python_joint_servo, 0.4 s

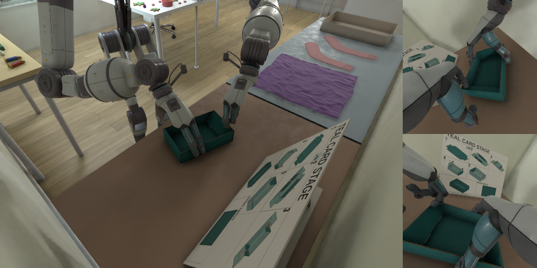R joints 36 25 -31 114 6 -74 54, 676 -90 38, 14 22 -96, 98 -19 9, 119, tips 21 -24 145, 30 132 153, 6 129 154. L joints 75 44 -74 100 68 -42 -6, 701 64 55, 6 -7 -100, -53 84 -9, 34, tips 22 -19 142, 23 -93 141, 8 -54 93. Torso joints 497. Base. Camera 1135 -379 596, -57 41 -71, 57 82 2
right.servo_j([0.620, 0.434, -0.545, 1.985, 0.111, -1.290, 0.948])
right.gripper.move(0.119)
right.move_thumb(0.021, -0.024, 0.145)
right.move_index(0.030, 0.132, 0.153)
right.move_middle(0.006, 0.129, 0.154)
left.servo_j([1.318, 0.773, -1.297, 1.743, 1.179, -0.740, -0.106])
left.gripper.move(0.034)
left.move_thumb(0.022, -0.019, 0.142)
left.move_index(0.023, -0.093, 0.141)
left.move_middle(0.008, -0.054, 0.093)
torso.move(0.497)
base.move(0.000, 0.000, 0.000)

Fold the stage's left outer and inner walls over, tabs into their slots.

right.servo_j([0.627, 0.428, -0.546, 1.979, 0.108, -1.294, 0.950])
right.move_thumb(0.024, -0.021, 0.146)
right.move_index(0.030, 0.126, 0.155)
left.servo_j([1.393, 0.725, -1.346, 1.683, 1.244, -0.929, -0.167])
left.gripper.move(0.048)
left.move_thumb(0.023, -0.012, 0.153)
left.move_index(0.022, -0.105, 0.157)
torso.move(0.495)
base.move(-0.001, 0.000, 0.000)
